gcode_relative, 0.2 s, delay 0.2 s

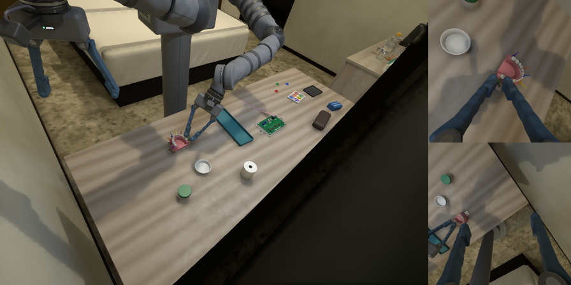R 442 -503 306, 0 0 -100, -43 -90 0, 124. L 487 -217 47, 7 -54 -84, -87 -44 22, 12. Camera 896 -529 609, -45 49 -75, 60 79 16

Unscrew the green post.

T2 G91 G1 X0.0 Y0.1 Z0.5 A3.9 B-12.5 C-20.5 S12.0
